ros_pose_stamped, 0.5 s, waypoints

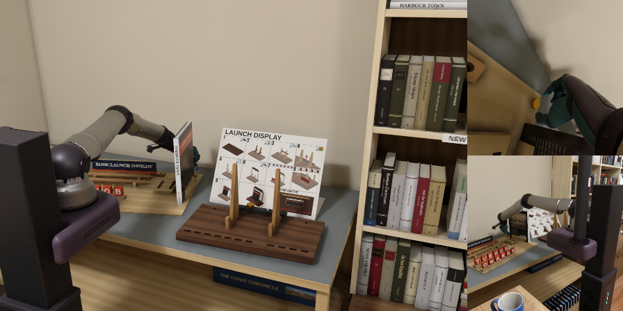R 831 31 45, 1 -49 -87, 100 2 0, 25, tips 15 19 124, 15 75 126, 6 43 74, -10 40 66, -22 39 60. Base. Camera -788 -826 802, 86 35 -36, 38 -93 -1
pose: {position: {x: 0.8310, y: 0.0312, z: 0.0447}, orientation: {x: 0.679, y: 0.689, z: -0.179, w: 0.180}}
gripper: {position: 0.0251}
thumb: {thumb_x: 0.0148, thumb_y: 0.0189, thumb_z: 0.1243}
index: {index_x: 0.0150, index_y: 0.0746, index_z: 0.1257}
middle: {middle_x: 0.0064, middle_y: 0.0435, middle_z: 0.0740}
ring: {ring_x: -0.0100, ring_y: 0.0403, ring_z: 0.0657}
little: {little_x: -0.0216, little_y: 0.0391, little_z: 0.0595}
base: {forward: 0.0000, left: 0.0000, turn_left: 0.000}

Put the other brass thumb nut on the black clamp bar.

pose: {position: {x: 0.8321, y: 0.0296, z: 0.0301}, orientation: {x: 0.679, y: 0.689, z: -0.179, w: 0.180}}
gripper: {position: 0.0170}
thumb: {thumb_x: 0.0148, thumb_y: 0.0239, thumb_z: 0.1243}
index: {index_x: 0.0150, index_y: 0.0686, index_z: 0.1257}
middle: {middle_x: 0.0064, middle_y: 0.0435, middle_z: 0.0738}
ring: {ring_x: -0.0101, ring_y: 0.0403, ring_z: 0.0655}
little: {little_x: -0.0214, little_y: 0.0389, little_z: 0.0593}
